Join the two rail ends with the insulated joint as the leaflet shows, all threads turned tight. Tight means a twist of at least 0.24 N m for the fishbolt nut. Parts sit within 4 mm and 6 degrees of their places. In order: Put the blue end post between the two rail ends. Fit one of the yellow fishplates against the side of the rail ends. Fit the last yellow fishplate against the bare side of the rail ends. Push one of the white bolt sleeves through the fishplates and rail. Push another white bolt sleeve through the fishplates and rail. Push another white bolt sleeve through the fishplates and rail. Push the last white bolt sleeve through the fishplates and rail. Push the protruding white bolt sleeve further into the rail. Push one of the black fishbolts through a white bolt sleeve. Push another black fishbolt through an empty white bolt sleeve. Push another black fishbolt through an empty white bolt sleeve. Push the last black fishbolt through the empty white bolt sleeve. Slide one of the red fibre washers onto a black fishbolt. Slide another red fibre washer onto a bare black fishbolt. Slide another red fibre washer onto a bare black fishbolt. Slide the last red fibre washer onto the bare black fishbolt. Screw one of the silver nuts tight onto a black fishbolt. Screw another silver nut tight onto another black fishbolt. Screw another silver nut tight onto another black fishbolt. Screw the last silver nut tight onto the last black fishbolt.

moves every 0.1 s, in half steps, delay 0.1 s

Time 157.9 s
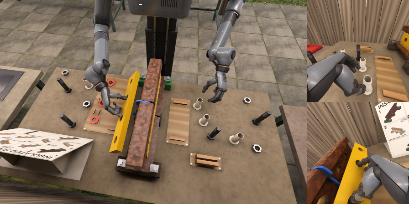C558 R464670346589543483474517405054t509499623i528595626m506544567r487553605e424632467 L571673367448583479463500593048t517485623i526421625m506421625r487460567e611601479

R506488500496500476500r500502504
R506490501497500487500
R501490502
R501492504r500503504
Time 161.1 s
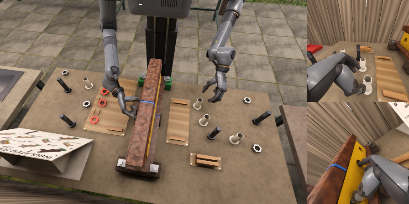C558 R484670343596518481477521405053t509500623i528595626m506544567r486557614e434636463 L571673367448583479462500593048t517485623i526421625m506421625r487460567e610601479

R503498503t506517502i498483502r500502501
R501498502t500499500i500499500r500499500
Ri500501500r500499500
Rt500499500i500501500r500499500
R497502505t501499501i500501501r500501500
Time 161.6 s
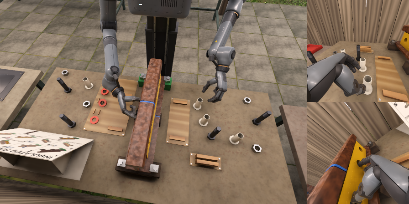C558 R484669343597518481477521405057t508497623i528597625m506544567r486557614e434636463 L571673367448583479462500593048t517485623i526421625m506421625r487460567e610601479

R488506505t501498500i500502500r500498498
R478506507t505494499i500504499m500500504r501486478 L500500500
R469504507t508494499i501505498m500500506r501482468
R467502506i500503499m500500506r500487467
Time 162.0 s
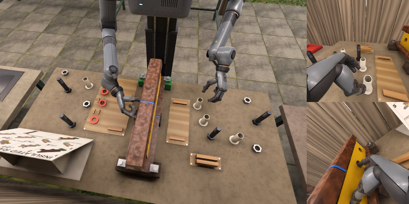C558 R482669344597518481477521405062t511494623i529601625m506544569r487547602e432635464 L571673367448583479462500593048t517485623i526421625m506421625r487460567e610601479

R472502505t504497500i500501500m500500504r500497479
R481502503r500500487
Rr500499493
Rm500500501r500499494
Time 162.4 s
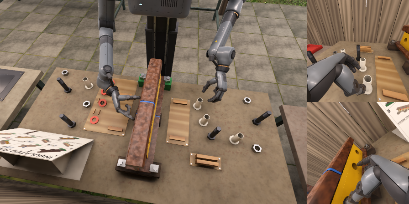C558 R477669345597518481477521405068t516489622i529603624m506544574r487540574e431634464 L571673367448583479462500593048t517485623i526421625m506421625r487460567e610601479

Rt501500500r500500496
Rr500501497
R499500506499498504500 L494506499t500495500i500505500m500505500
R498498514499496510500 L487516495
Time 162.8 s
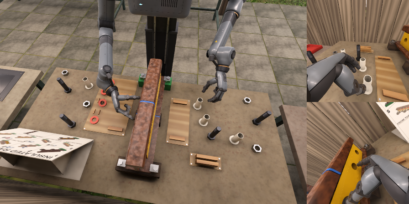C558 R476669345597518481477521405067t517490623i529603625m506544575r487540568e430634464 L571673367448583479463500593048t517485623i526421625m506421625r487460567e610601479

R499498529499496520500 L480526491t500495500m500505500
R497496545498494532500 L471536491t500496500i500505500m500505500
R497494553498492539500 L471538491t500496500i500505500m500505500
R499494545497492534500 L475532492m500505500
